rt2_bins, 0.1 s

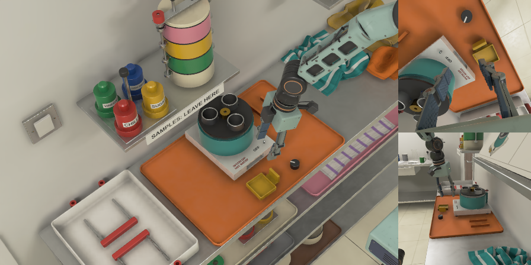R 493 93 133, 17 15 -97, -93 36 -11, 62. Base. Camera -203 831 1474, 50 -37 -78, -66 -75 -7

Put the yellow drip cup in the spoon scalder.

0 120 130 117 119 136 144 140 128 128 128
